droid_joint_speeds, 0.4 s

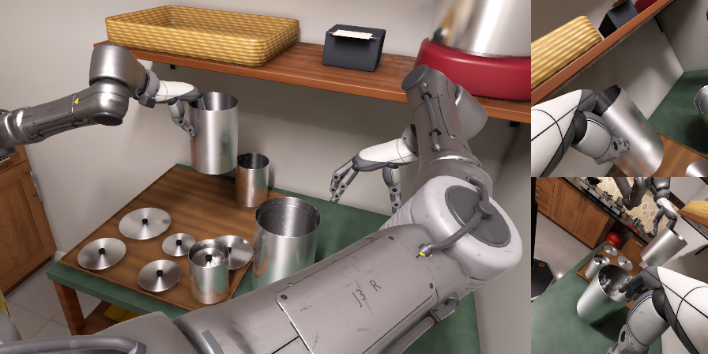R joints 80 22 -50 49 105 -92 -75, 729 -24 298, 0 0 -100, -45 89 0, 104, tips 9 -10 133, 25 113 135, 6 113 135, -11 113 132. L joints 17 63 -13 139 31 -82 55, 575 358 355, 29 2 -96, -96 -4 -29, 0, tips 18 -44 133, 24 -60 134, 5 -57 134, -11 -62 130. Torso joints 890. Base. Camera 153 -344 733, 58 62 -52, 75 -66 5

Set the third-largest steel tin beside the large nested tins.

[0.00, 0.00, 0.00, 0.01, 0.00, 0.00, 0.00, 0.00, 0.000, 0.000, 0.000, 0.000, 0.000, 0.000, 0.000, 0.000, 0.000, 0.000, 0.000, 0.000, 0.28, -0.10, -0.21, 0.01, 0.07, -0.04, -0.06, 1.00, -0.003, 0.000, 0.001, 0.000, 0.000, 0.000, 0.002, 0.000, 0.001, 0.000, 0.002, -0.001, 0.000, 0.000, 0.000, 0.000]
